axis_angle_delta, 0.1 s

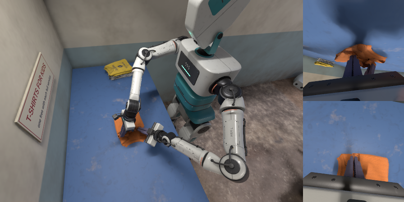R 553 99 41, 30 5 -95, 5 -100 -4, 4. L 435 97 39, 40 -69 -60, 68 67 -31, 2. Base. Camera 570 531 858, -26 -60 -76, -94 32 8

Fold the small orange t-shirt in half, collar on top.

right position: 0.1 0.3 0.3; rotation: 0.71 0.57 -0.43 0.1; gripper: 0.0
left position: 0.0 0.1 0.3; rotation: -0.17 0.96 -0.23 0.1; gripper: 0.0
base: 0.0 0.0 0.0
